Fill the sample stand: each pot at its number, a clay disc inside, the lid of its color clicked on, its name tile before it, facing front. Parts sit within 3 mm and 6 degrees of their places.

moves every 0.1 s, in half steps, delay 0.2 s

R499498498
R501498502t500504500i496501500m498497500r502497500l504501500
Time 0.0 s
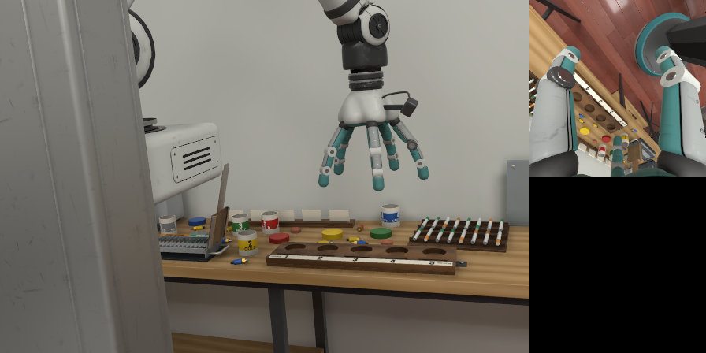C511 R545550487500600500407500538158t500410647i585472647m553573647r447573647l415472647e485414451

R503496510502502499500t500507500i493502500m496494500r504494500l507502500
R510494524t500510500i491503500m494492500r506492500l509503500
R517492539504504500500t500510500i491503500m494492500r506492500l509503500
R525490557508506498500t500509500i490503500m494492500r506492500l510503500
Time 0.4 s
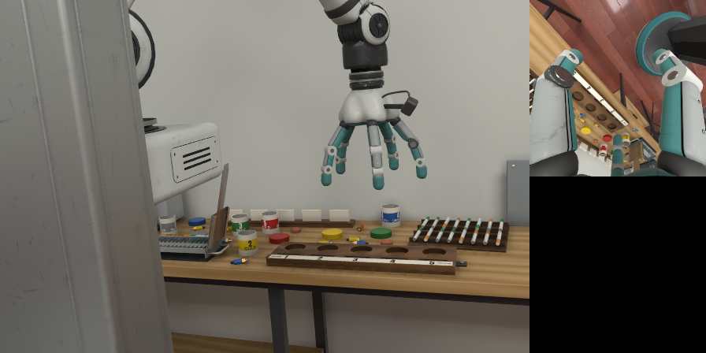C511 R545550488500600500408500538153t500416647i580474647m550568647r450568647l420474647e485414451

R532488572511508498500t500506500i490504500m494491500r506491500l510504500
R537486585512512497500t500505500i490504500m494491500r506491500l510504500
R540484593514514496500t500505500i490503500m494491500r506491500l510503500
R542482596514514496500t500506500i490503500m493491500r506491500l510503500
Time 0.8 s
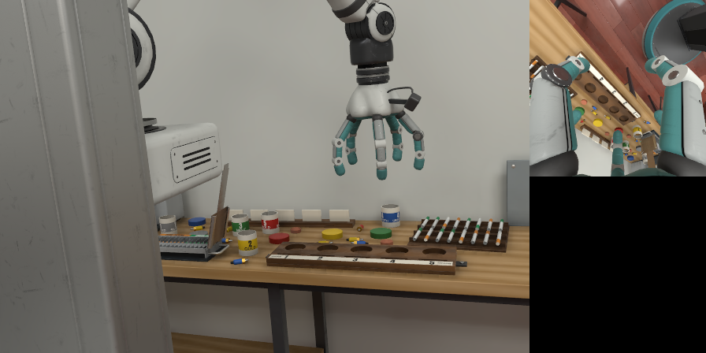C511 R552548502501600506410499543128t500427647i568478647m542558647r458558647l432478647e487417455

R542482596517514497500t500507500i489503500m493491500r507491500l511503500
R542482596517514497500t500508500i489503500m493491500r507491500l511503500
R542482596516514495500t500509500i489504500m493491500r507491500l511504500
R540484593516514495500t500509500i489504500m493491500r507491500l511504500
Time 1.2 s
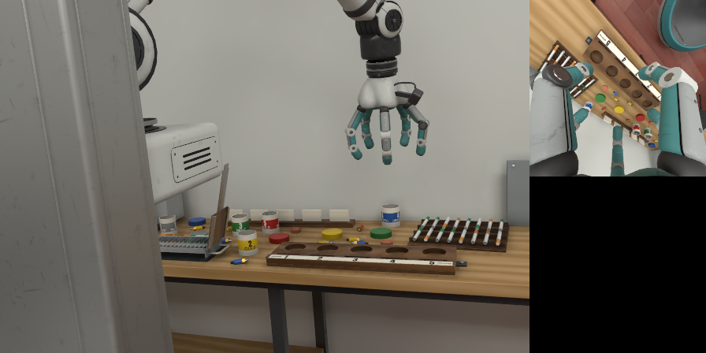C511 R561545524505599516415496552106t500434647i556482647m534547647r466547647l444482647e492422463

R539484587514512496500t500509500i489504500m493491500r507491500l511504500
R533486574512510497500t500509500i495502500m497495500r503496500l505502500
R526488559508508498500t500510500i495502500m497495500r503495500l505502500
R519490542506504499500t500510500
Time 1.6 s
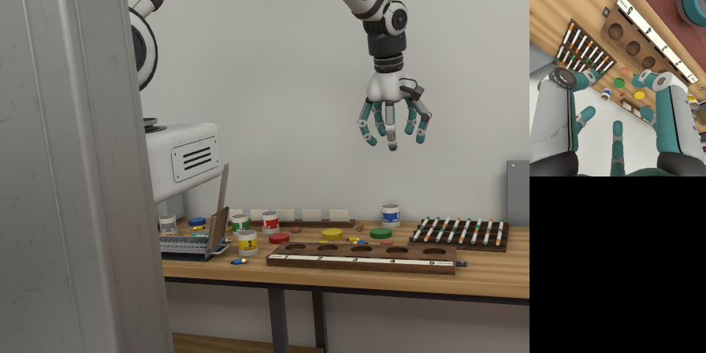C511 R570541544509596525420492559081t500445647i543486647m526537647r473537647l457486647e496430470

R512492528506502499500t500506500
R507496515t500506500
R501496506t500504499i495501499m497496499r503496499l505501499
R500498500i499500500m500500499r501500500l501500500
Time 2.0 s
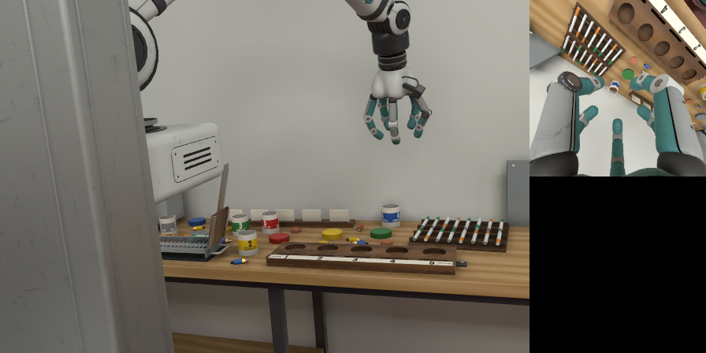C511 R574540553511595529422490562069t500456647i540487647m524533647r475533647l460487647e499435474

R499498498t500501500m500501500r500501500
hold
Rr499501500
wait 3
R498496497
R497496495
hold
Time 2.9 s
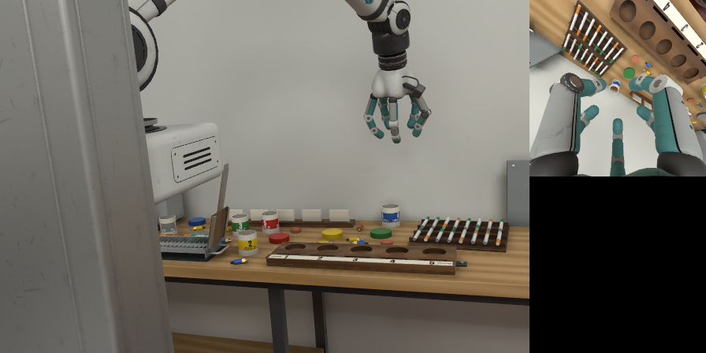C511 R574540554511595529422490562066t500459647i538488647m524533647r476533647l462488647e499435475

hold
hold
B504502500
B513508500
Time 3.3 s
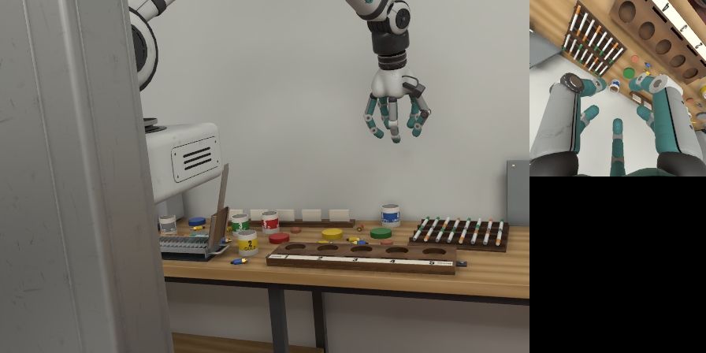C511 R574540554511595529422490562066t500459647i538488647m524533647r476533647l462488647e499435474

B524516500
B533521500
B536523500
B533521500
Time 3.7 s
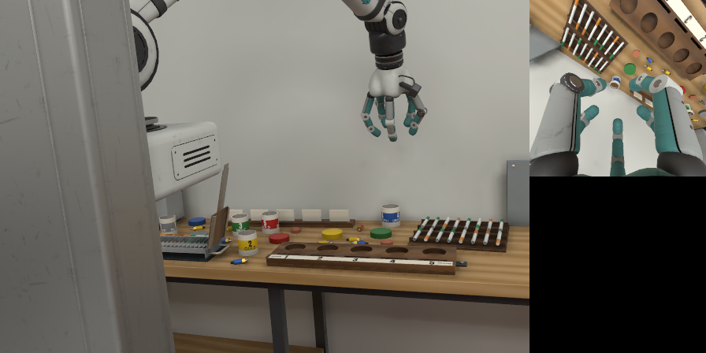C511 R573539561511595529422490562066t500459647i538488647m524533647r476533647l462488647e498435481

B525516499
B513509499
hold
hold
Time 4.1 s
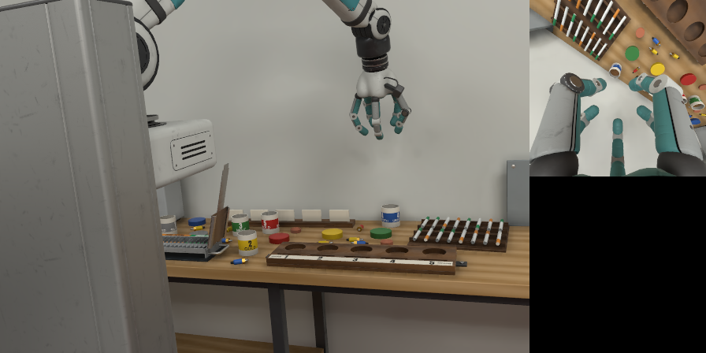C511 R570540578511595528422491562066t500459647i538488647m524533647r476533647l462488647e495435497

hold
hold
hold
hold
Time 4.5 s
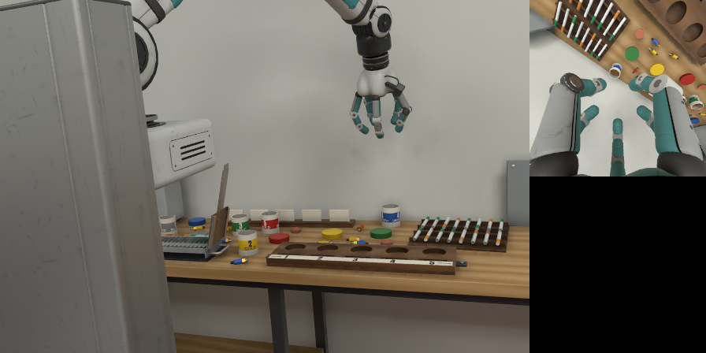C511 R570539576511595529422490562066t500459647i538488647m524533647r476533647l462488647e494434497

hold
hold
hold
hold
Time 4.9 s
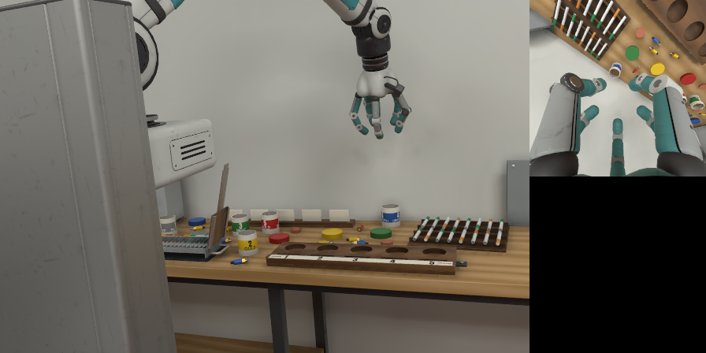C511 R570540577511595529422490562066t500459647i538488647m524533647r476533647l462488647e495435498

R499502498
R499510498e501514502
R499522498e501528502
R499534498e500538500
R499542498e501544502
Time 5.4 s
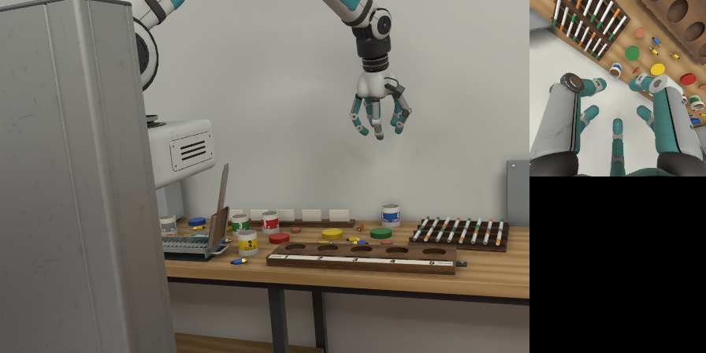C511 R570541577511595529422490562066t500459647i538488647m524533647r476533647l462488647e495436498

R496552498e502548503
R496550498e502548503
R499542498e501546502
R499536498e501544502
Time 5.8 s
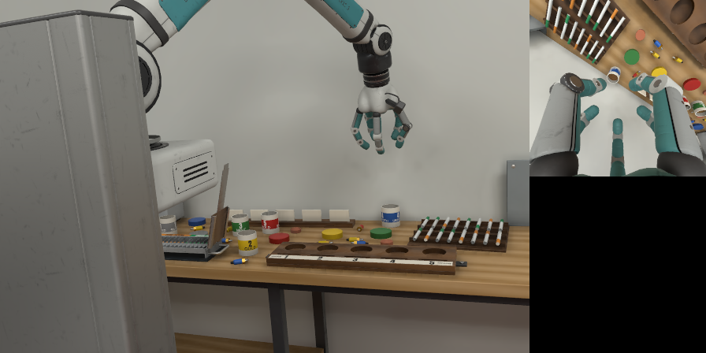C511 R570551577511595529422490562066t500459647i538488647m524533647r476533647l462488647e495445498

R499538498e501544502
R499540498e501544502
R499540498e501544502
R499540498e501544502
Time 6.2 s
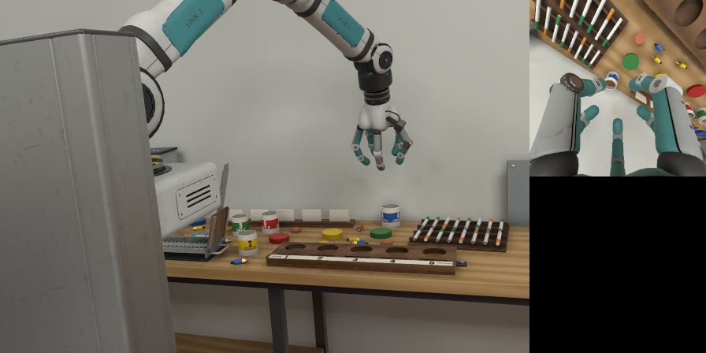C511 R570560577511595529422490562066t500459647i538488647m524533647r476533647l462488647e495454498

R499540498e501544502
R499538498e501542502
R499534498e500540500
R499534498e500540500
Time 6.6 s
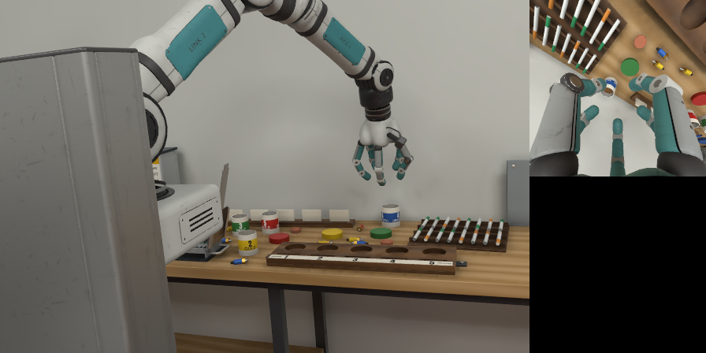C511 R570569577511595529422490562066t500459647i538488647m524533647r476533647l462488647e495463498

R499538498e501542502
R499538498e501542502
R499534498e500540500
R499524498e496536498
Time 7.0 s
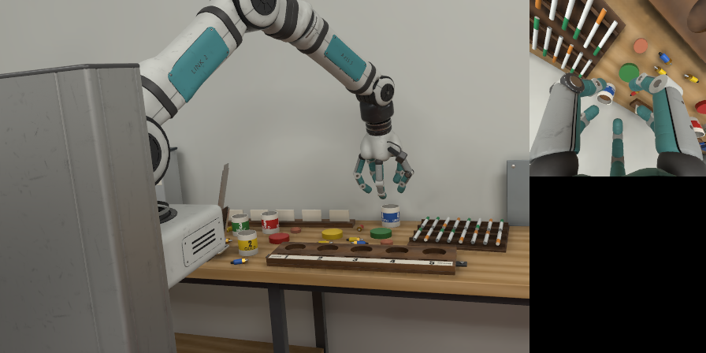C511 R570578577511595529422490562066t500459647i538488647m524533647r476533647l462488647e495472498

R498512497e497524499
hold
R499498498
hold
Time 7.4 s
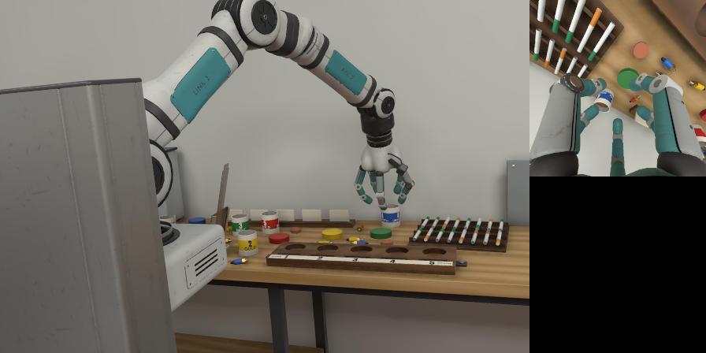C511 R570584577511595529422490562066t500459647i538488647m524533647r476533647l462488647e494479497

hold
hold
R500500504
R503502512
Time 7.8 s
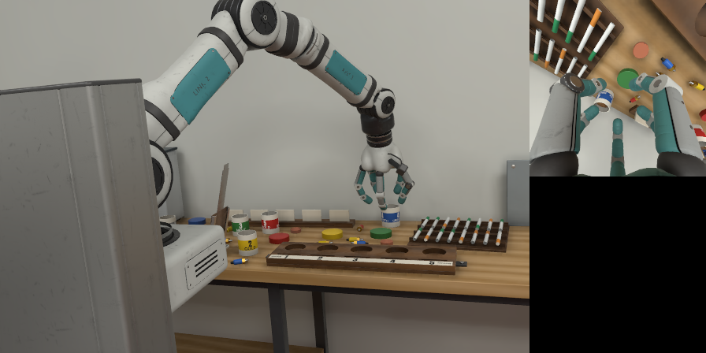C511 R570584577511595529422490562066t500459647i538488647m524533647r476533647l462488647e495479498

R508504525
R515504536
R519504550
R520506556
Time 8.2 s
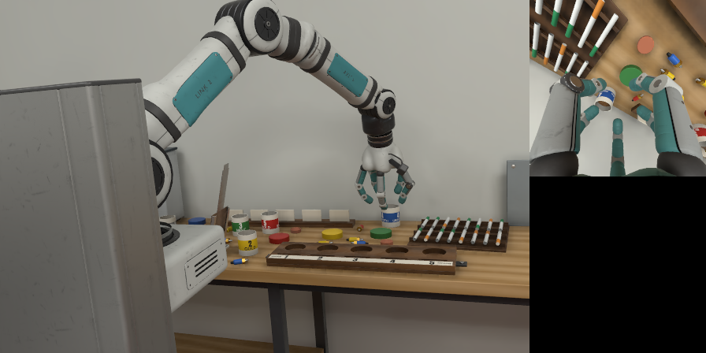C511 R572584581511595529422490562066t500459647i538488647m524533647r476533647l462488647e496482499

R519506550
R515504540
R509502527
R505500516
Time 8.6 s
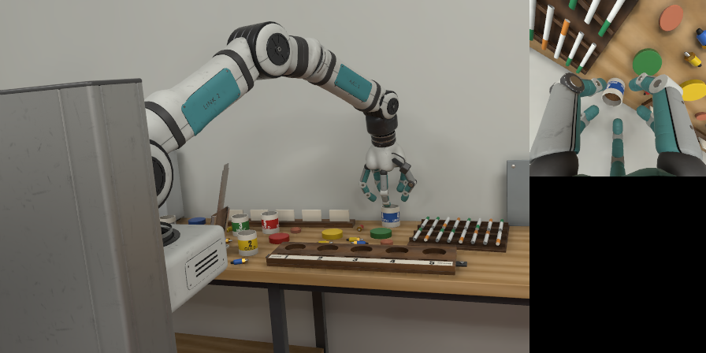C511 R576586592511595529422490562066t500459647i538488647m524533647r476533647l462488647e499492506

R502498508
R500498504
hold
hold
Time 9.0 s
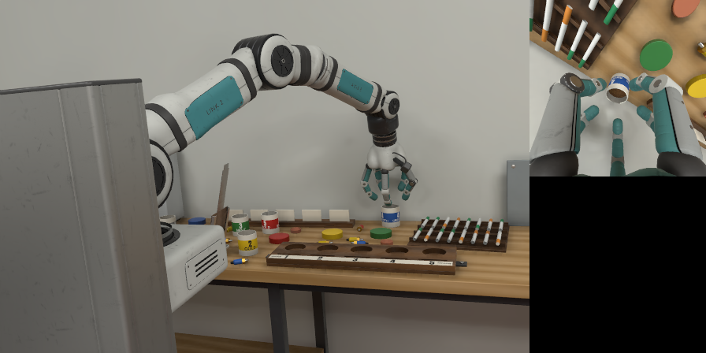C511 R577586595511595529422490562066t500459647i538488647m524533647r476533647l462488647e501497508

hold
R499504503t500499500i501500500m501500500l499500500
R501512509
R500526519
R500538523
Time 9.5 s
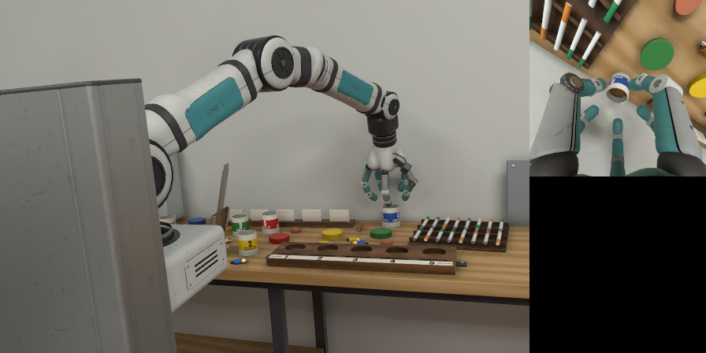C511 R577587596511595529422490562066t500459647i539488647m524533647r476533647l461488647e501498509

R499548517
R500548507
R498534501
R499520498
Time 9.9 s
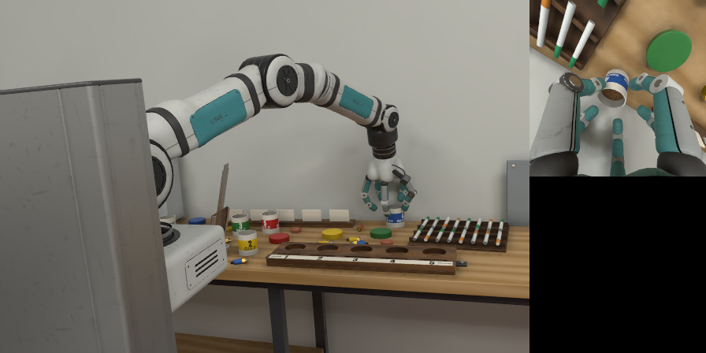C511 R578596601511595529422490562067t500458647i539488647m524533647r476533647l461488647e502506512

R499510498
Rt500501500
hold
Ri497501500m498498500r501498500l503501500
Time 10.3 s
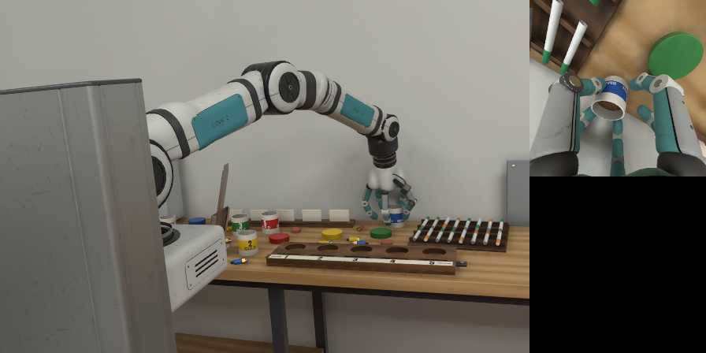C511 R578601601511595529422490562067t500458647i539488647m524533647r476533647l461488647e503510513

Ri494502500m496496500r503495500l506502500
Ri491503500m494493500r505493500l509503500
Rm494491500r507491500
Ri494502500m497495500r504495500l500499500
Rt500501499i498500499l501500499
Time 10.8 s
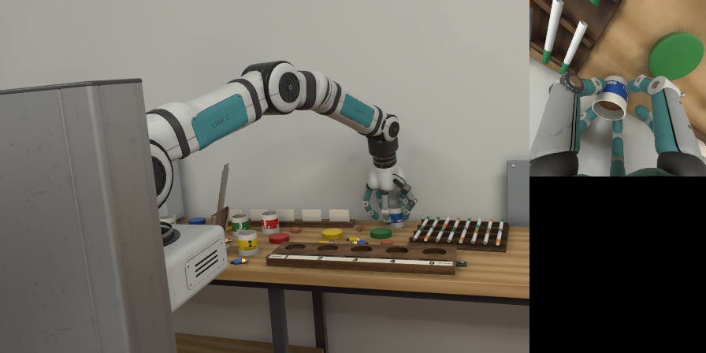C511 R578601601511595529422490562061t500458647i534489647m521530647r478529647l465489647e503510513

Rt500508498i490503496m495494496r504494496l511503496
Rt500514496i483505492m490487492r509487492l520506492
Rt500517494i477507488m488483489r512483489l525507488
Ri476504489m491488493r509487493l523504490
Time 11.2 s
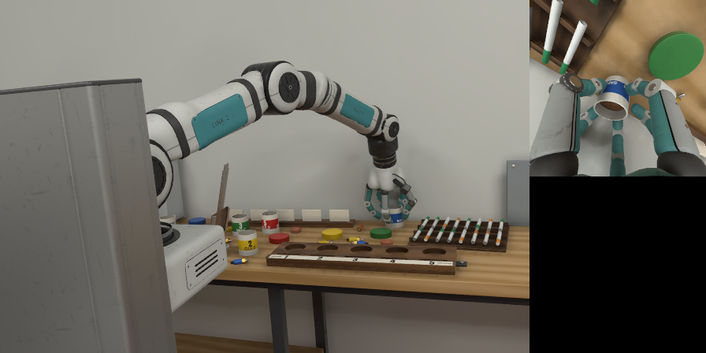C511 R578601601511595529422490562050t500460646i530491647m517524646r483523646l468490647e503510513

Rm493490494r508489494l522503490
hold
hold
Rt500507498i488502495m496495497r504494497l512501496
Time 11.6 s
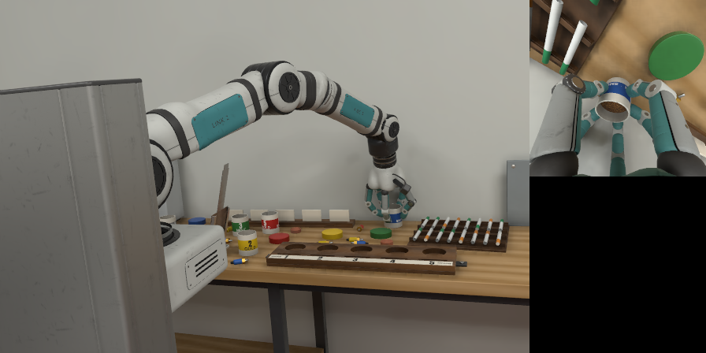C511 R578601601511595529422490562039t500464646i529493646m513518643r487519643l470493646e503510513

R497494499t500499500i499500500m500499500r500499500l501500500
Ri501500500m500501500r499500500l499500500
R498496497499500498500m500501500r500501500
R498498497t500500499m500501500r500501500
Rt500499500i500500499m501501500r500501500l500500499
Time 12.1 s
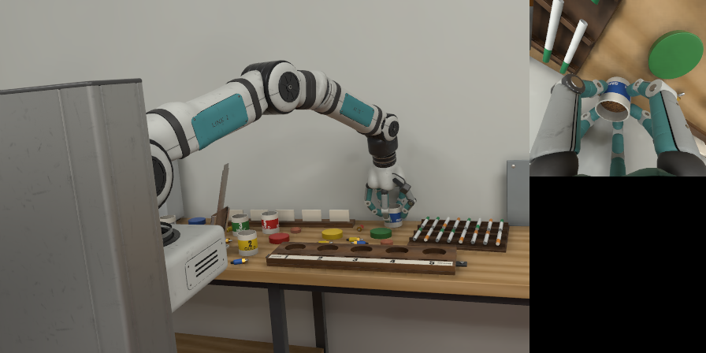C511 R578600601511595529422490562042t500462646i531492647m514519644r486520644l469492646e503509513

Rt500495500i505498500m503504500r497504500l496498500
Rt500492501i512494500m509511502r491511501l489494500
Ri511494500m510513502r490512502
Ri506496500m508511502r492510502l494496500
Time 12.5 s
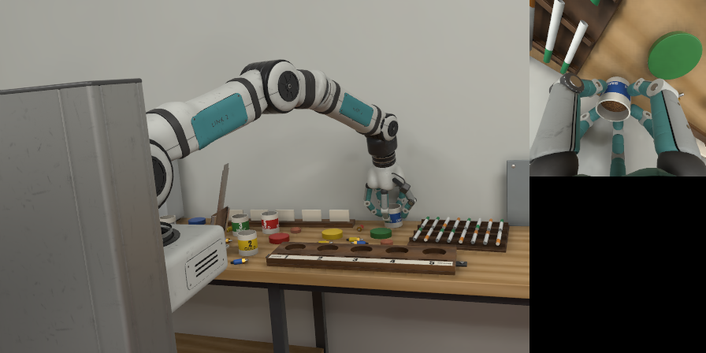C511 R578600601512595528422491562046t500460646i532492646m515521644r485522644l467492646e503509513

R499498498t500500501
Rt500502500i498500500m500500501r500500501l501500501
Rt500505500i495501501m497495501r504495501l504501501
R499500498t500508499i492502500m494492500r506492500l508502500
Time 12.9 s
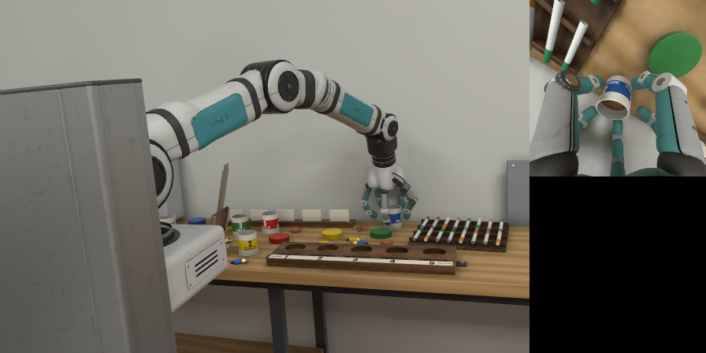C511 R578600601512595528422491562071t500454647i542487646m524534646r475534646l459487646e503509513

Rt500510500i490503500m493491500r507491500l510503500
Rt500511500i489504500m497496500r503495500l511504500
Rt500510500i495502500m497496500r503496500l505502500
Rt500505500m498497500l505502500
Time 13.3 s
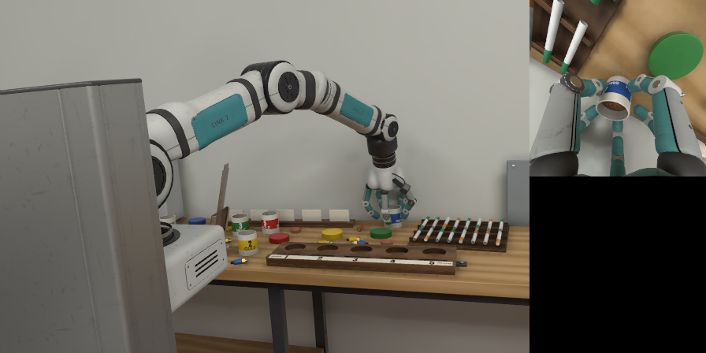C511 R578601601512595528422491562055t500462646i535489647m520527646r480527647l465488647e503510513

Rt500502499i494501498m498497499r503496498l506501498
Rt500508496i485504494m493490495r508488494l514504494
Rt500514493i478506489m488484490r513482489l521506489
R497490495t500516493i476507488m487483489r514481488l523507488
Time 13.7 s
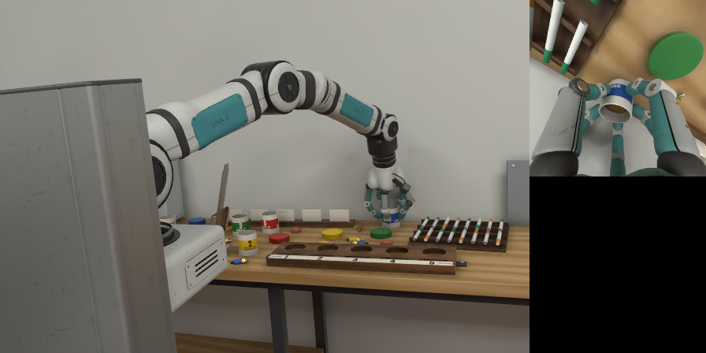C511 R578601601512595528422491562046t500468647i531491647m518524647r482525647l470491647e503509513

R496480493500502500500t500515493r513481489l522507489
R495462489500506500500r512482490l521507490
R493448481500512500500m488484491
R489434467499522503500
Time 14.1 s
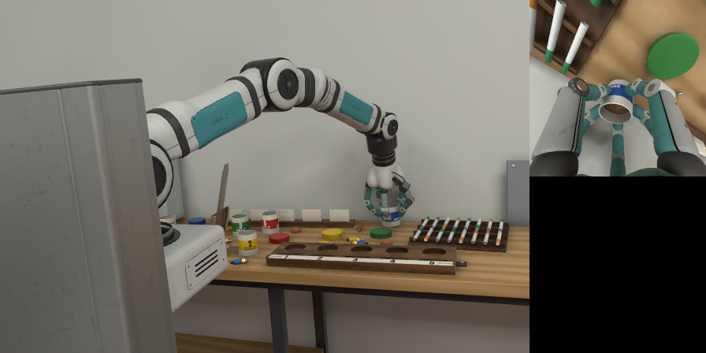C511 R578599600512595528422491562042t500470646i529491646m516523645r484523645l472491646e502508513

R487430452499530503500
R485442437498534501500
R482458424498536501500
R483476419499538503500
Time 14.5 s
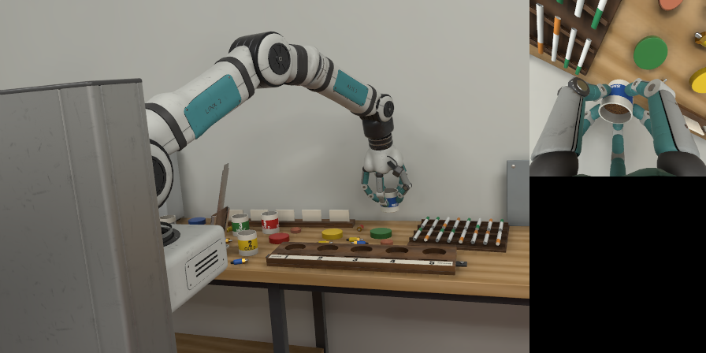C511 R576586594515595526433490573042t500470646i529491646m516523645r484523646l472491646e498494508

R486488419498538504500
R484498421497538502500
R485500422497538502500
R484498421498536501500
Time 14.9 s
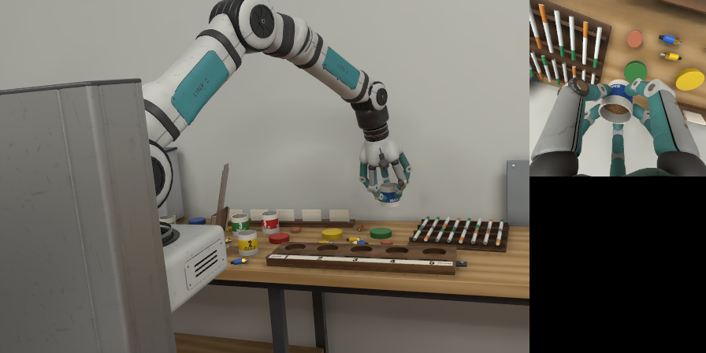C511 R573581577520596521456490589042t500470646i529491646m516523646r484523646l472491646e493479499

R486498419498536501500
R485500418498538504500i477508488m489483490r511481490
R484504416498538504500
R485514418498536501500
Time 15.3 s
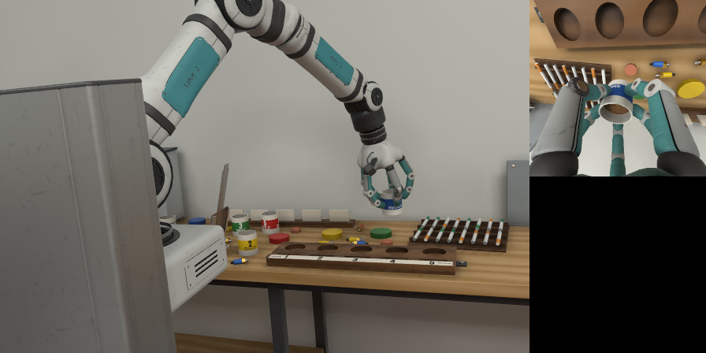C511 R570581560524596514482491598042t500470646i529491646m516523646r484523646l472491646e488470492

R486526424498532501500
R491536442499528503500
R493542465498520501500
R496536482498512501500
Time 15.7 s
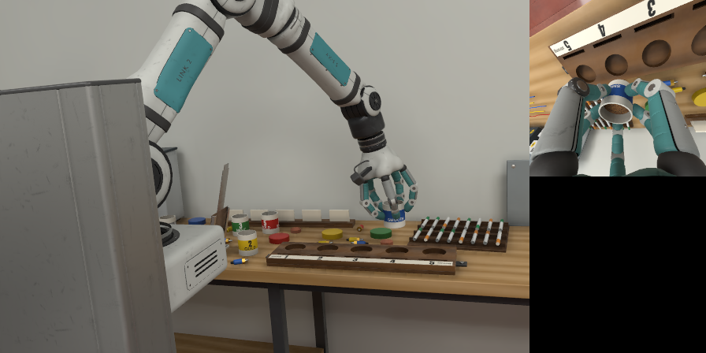C511 R567584542525597506509491599042t500470646i529491646m516523645r483523646l472491646e486466486

R498526492498506501500
R499512498
R499504498
R499500498
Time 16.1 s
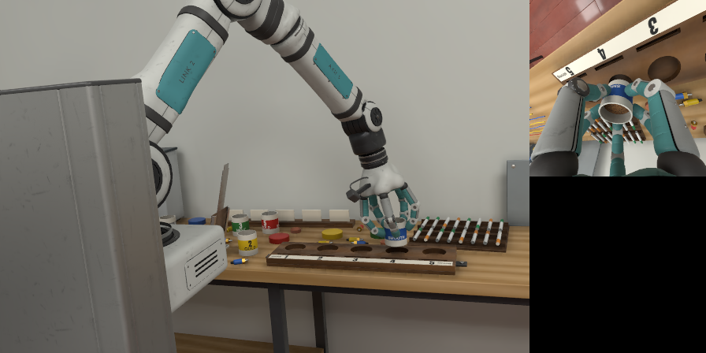C511 R566592537524597503520492598042t500470646i529491646m516523645r483523646l472491646e488467487

hold
hold
hold
R499502498
R500508500
